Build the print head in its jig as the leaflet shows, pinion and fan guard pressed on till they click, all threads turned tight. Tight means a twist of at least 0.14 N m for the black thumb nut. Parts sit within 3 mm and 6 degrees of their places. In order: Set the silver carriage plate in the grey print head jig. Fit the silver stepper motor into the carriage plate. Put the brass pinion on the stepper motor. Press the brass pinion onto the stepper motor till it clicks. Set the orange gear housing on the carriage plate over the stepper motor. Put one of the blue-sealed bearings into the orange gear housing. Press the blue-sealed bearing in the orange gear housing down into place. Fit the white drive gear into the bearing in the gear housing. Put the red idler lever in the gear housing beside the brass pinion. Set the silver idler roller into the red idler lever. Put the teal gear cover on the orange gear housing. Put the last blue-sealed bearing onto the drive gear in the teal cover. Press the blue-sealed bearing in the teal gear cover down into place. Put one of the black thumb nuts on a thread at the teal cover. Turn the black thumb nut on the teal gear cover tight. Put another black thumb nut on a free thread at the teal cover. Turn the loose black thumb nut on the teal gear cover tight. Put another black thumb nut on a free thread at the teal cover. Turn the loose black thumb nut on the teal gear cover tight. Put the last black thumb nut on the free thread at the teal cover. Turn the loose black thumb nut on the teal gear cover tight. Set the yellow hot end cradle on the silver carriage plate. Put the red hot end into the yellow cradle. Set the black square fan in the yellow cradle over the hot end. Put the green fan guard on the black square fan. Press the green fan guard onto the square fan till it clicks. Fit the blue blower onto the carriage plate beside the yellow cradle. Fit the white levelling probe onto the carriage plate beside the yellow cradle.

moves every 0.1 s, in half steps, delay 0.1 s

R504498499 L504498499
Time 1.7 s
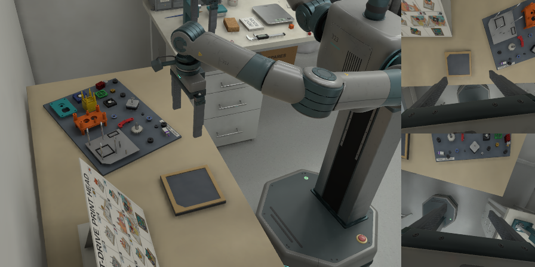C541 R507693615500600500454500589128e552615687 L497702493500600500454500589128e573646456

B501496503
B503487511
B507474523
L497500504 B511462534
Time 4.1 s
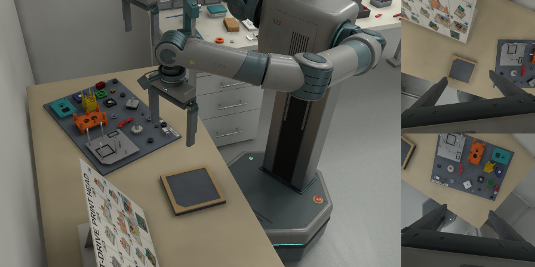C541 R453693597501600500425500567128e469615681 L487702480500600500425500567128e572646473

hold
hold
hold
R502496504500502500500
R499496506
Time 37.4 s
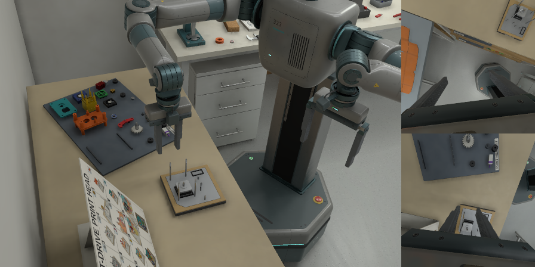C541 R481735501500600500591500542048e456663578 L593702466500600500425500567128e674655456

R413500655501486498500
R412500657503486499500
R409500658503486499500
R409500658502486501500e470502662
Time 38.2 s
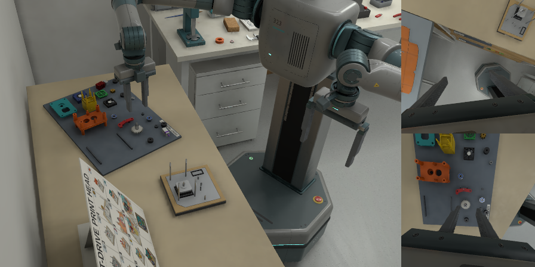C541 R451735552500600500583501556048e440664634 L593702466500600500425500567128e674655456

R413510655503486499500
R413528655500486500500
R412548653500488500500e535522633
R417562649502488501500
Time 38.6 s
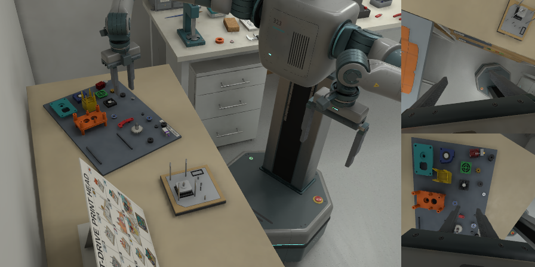C541 R436738578500600500578500563048e443667660 L592702466500600500425500567128e674655456

R422568640502488501500
R436558615502490501500
R453542584502492501500
R474524550
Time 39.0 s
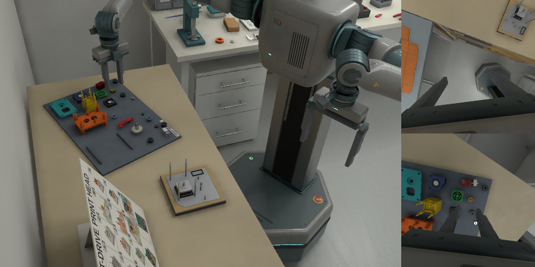C541 R423749601501600500573500568048e450671680 L592702466500600500425500567128e674655456

R488510523
hold
hold
hold
hold
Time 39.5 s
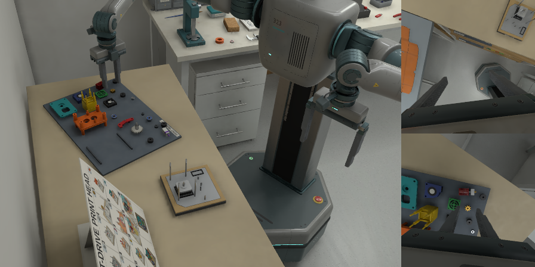C541 R420751605500600501572499569048e451672683 L592702466500600500425500567128e674655456

hold
R503496499
R504496498
hold
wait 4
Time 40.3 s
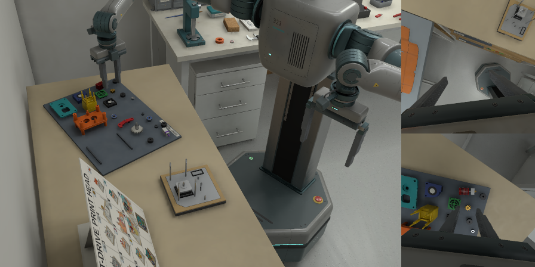C541 R420751605500600501572499569048e451672683 L592702466500600500425500567128e674655456

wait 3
R502504501500500500479
R502510501
R502522501
R502532501
R502536501
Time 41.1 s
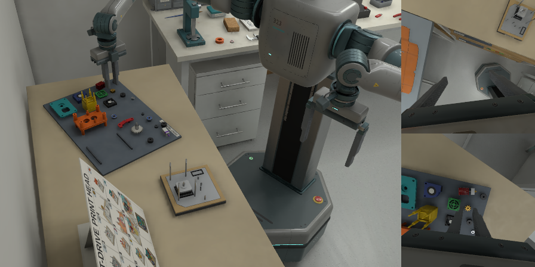C541 R420753605500600501572499569027e451673683 L592702466500600500425500567128e674655456

R502534501
R502524501
R503512499
R503504499
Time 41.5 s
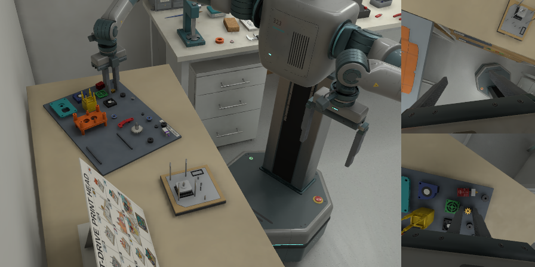C541 R420759605500600501572499569027e451674682 L592702466500600500425500567128e674655456

hold
hold
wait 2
R502498501500500500472
hold
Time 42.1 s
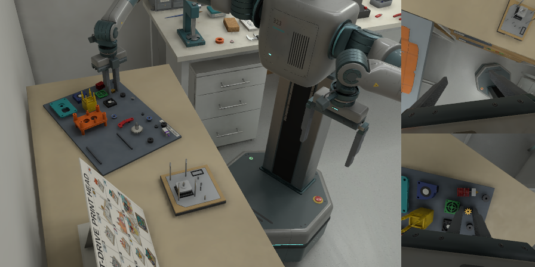C541 R420760605500600501572499569027e451674682 L592702466500600500425500567128e674655456

hold
hold
R502492501
R503480499
R509454485
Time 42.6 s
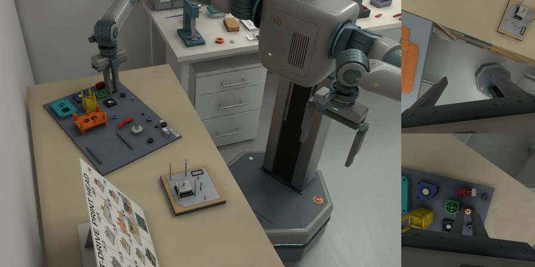C541 R420759605500600501572499569019e451674682 L592702466500600500425500567128e674655456

R524422461
R545398424e480472452
R566388390500502500500e467464421
R582400365500502500500e459464392
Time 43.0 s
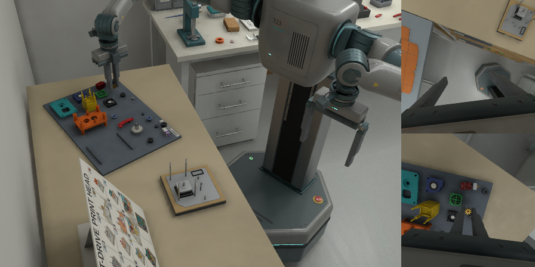C541 R423749599500600501573500569019e450672680 L592702466500600500425500567128e674655456

R586428353e459470373
R589456348500502500500e463474359
R591480349e470478352
R591490349
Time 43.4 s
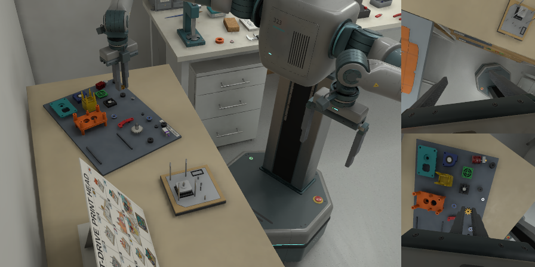C541 R437736576500600501573500568019e443666660 L592702466500600500425500567128e674655456

R591496349498502499500
R589498348
R589500348e508490335
R589498348497502501500e519494333
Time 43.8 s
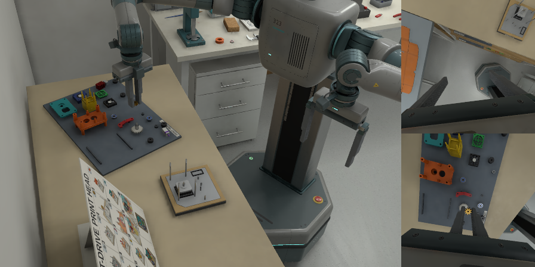C541 R452734550500600501574499567019e440664633 L592702466500600500425500567128e674655456

R589498348e531492333
R591498349
R591498349
R588498350499502502500
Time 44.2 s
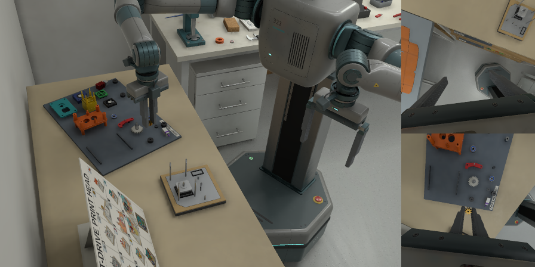C541 R467735524500600501575499566019e444662605 L593702465500600500425500567128e674655456

R588498350
R587498352
R585498355497502501500
R575502372
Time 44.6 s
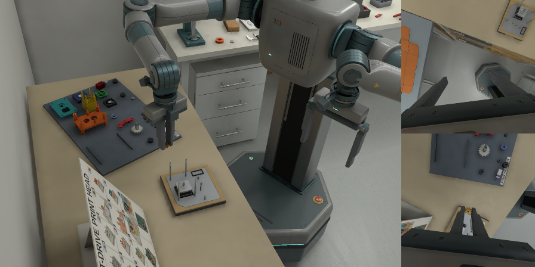C541 R483735498499600502575499566019e457663577 L593702465500600500425500567128e674655456

R559508398
R539518433
R519530465
R506536487
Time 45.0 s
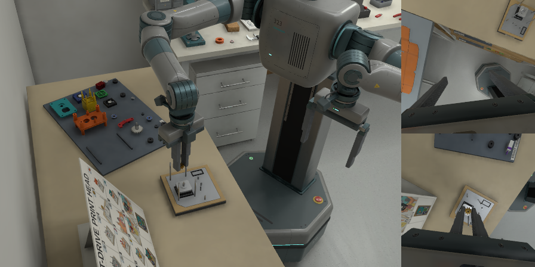C541 R494736478499600502576499565019e471665559 L593702465500600500425500567128e674654456

R501534498
R499522502
R501510503
hold
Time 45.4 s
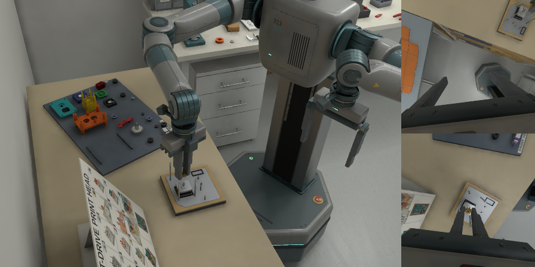C541 R495742476499600501576500565019e472668558 L593702465500600500425500567128e674654456

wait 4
R498498503
R497498505
hold
hold
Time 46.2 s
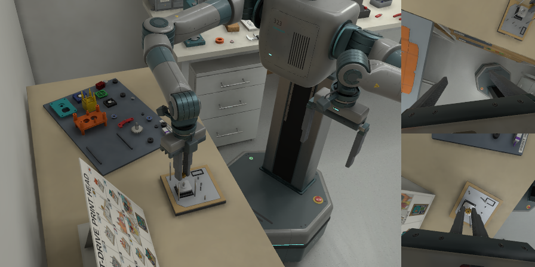C541 R495742476499600501576500565019e472669558 L593702465500600500425500567128e674655456

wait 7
R502500501
R506504499
R509510494
R510514492
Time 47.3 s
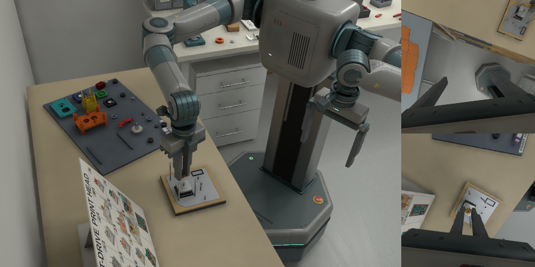C541 R495743476499600501576500565019e472669558 L593702465500600500425500567128e674655456

R509516494500498500500
R504516498
R502512501
R501508503
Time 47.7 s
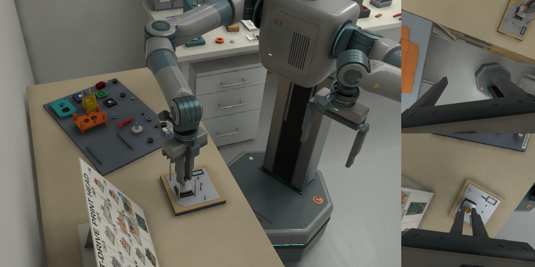C541 R496746475499600501575500566019e474671556 L593702465500600500425500567128e674655456

R501504503
hold
hold
hold
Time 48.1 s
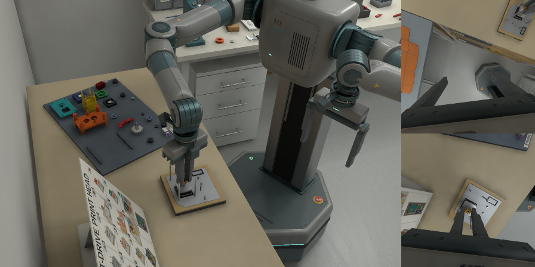C541 R496747475499600501575500566019e474671556 L593702465500600500425500567128e674654456

hold
R501500503
hold
R500504504
R500506504
R498508503
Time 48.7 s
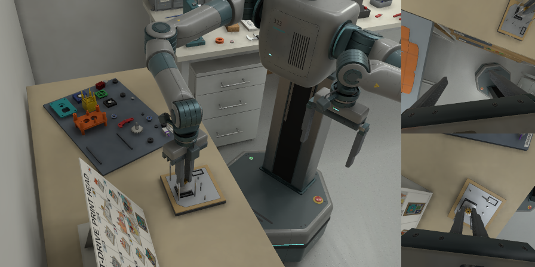C541 R496747475499600501575500566019e474672556 L593702465500600500425500567128e674654456

hold
hold
hold
hold
R501502503500500500510
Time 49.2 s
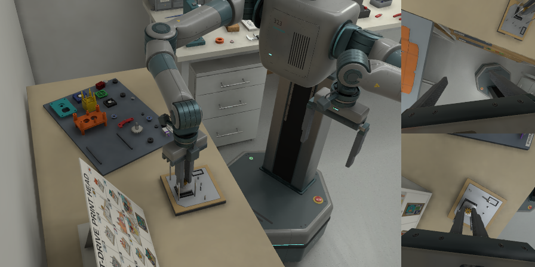C541 R496748475499600501575500566019e474672556 L593702465500600500425500567128e674654456

R501502503500500500508
hold
hold
R500492504
R500486504
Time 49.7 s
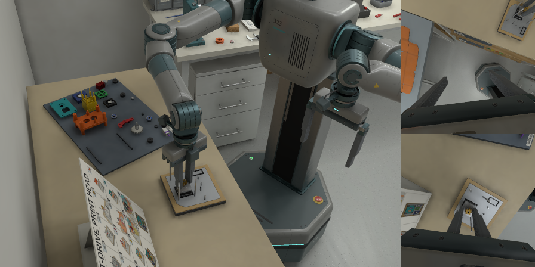C541 R496749475499600501575500566027e474673556 L593702465500600500425500567128e674655456

R498480503
R500480504
R501484503
R501490503
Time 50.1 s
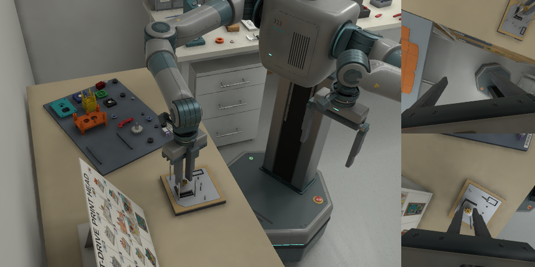C541 R496747475499600501575500566027e474671556 L593702465500600500425500567128e674654456

hold
hold
hold
R498498503500500500472
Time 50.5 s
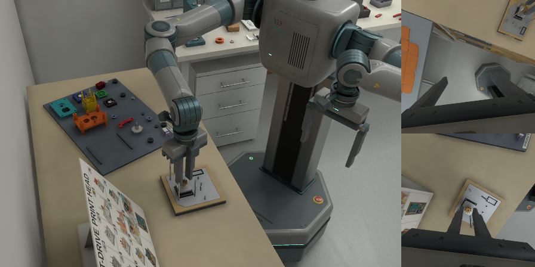C541 R496746475499600501575500566027e474671556 L593702465500600500425500567128e674654456

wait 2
R501498503
hold
R501500503
R501504503498500499500
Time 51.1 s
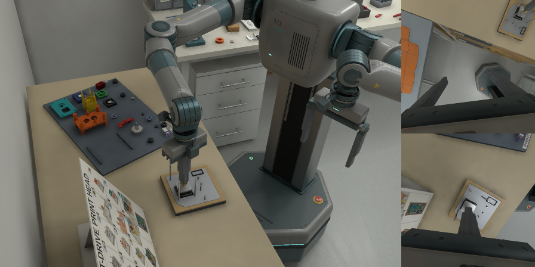C541 R496746475500600501575500566000e474671556 L593702465500600500425500567128e674654456

R501510503
R501514503
R501518503
R501524503
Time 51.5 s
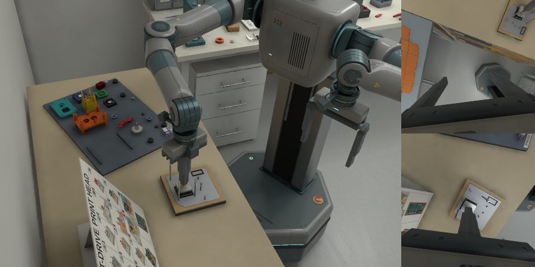C541 R496746475500600500575500566000e473671557 L593702466500600500425500567128e674654456

R501530503
R500532504
R500532504
R500534504
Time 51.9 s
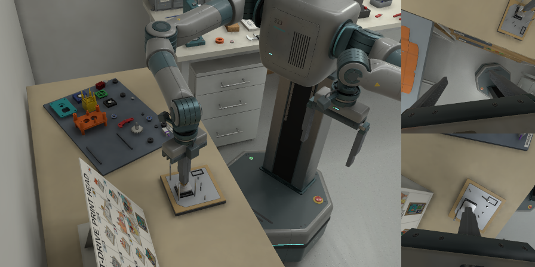C541 R496747475500600500575500566000e474672556 L593702466500600500425500567128e674654456

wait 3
R500530504
R500520504
R500514504
R500508504
R500504504
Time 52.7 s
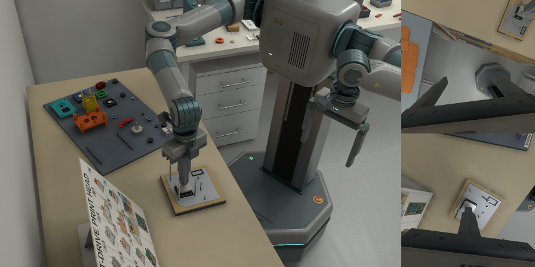C541 R496746475500600500575500566000e474672556 L593702465500600500425500567128e674655456

hold
hold
R500500504500500500540
R500496504500500500540
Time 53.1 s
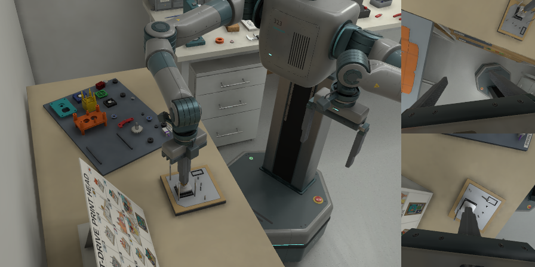C541 R496746475500600500575500566000e473672557 L593702465500600500425500567128e674655456

R500486504500500500540
R499472502500500500540
R499448502500500500540
R498434503e506460494
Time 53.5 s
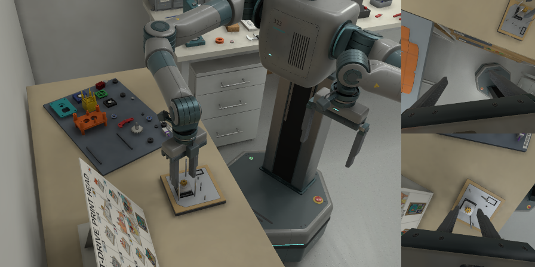C541 R496745475500600501575499566068e473671557 L593702465500600500425500567128e674655456

R496442507
R490462513500496500500
R465482534500482500500
R435492559500468500500
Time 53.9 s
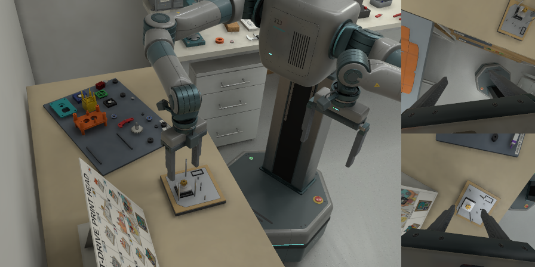C541 R495736475500600501575500566080e473664557 L593702465500600500425500567128e674654456

R404496586500452500500
R383498606500444500500
R372498616500438500500
R369500621500436500500
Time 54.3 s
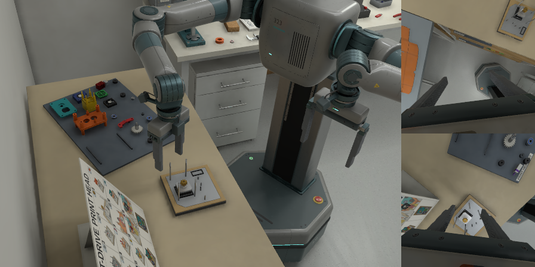C541 R482735487500600500557500582080e462664570 L593702465500600500425500567128e674654456

R370500619503434499500
R370500619503434499500
R370498619502434501500
R367498620500434500500
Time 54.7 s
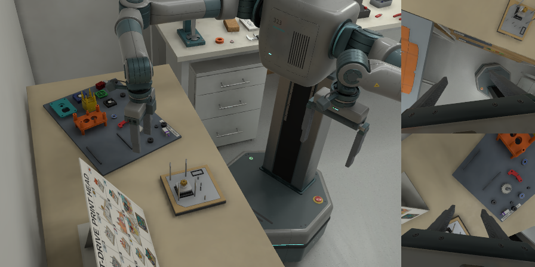C541 R459735507500600500522500597080e449665591 L593702465500600500425500567128e675654456

R367498620500434500500e466504611
R367502620500434500500e474500606
R368510618502434501500e481504599
R372520616502434501500
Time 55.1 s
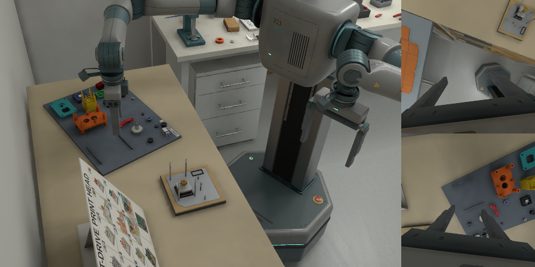C541 R437735527500600500484500599080e442666612 L593702466500600500425500567128e674655456

R381530608502438501500
R395538597502446501500
R422534572500460500500
R450524547499474502500
